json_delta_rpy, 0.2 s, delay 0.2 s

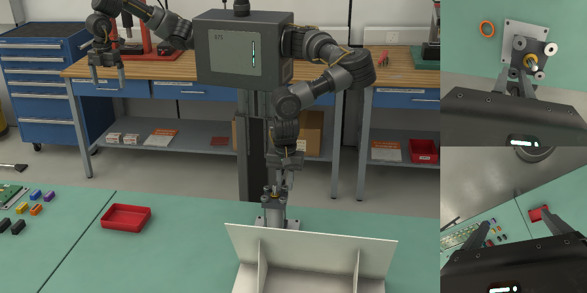R 453 -358 428, 0 0 -100, 0 100 0, 110. L 512 329 174, 0 0 -100, 15 -99 0, 23. Camera 1760 751 1018, -79 -41 -47, -43 90 -6

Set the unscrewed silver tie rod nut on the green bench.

{"left": {"position": {"x": -2.7, "y": 6.5, "z": 10.7}, "rotation": {"roll": 0.0, "pitch": 0.0, "yaw": -18.6}, "grip": 0.00}}
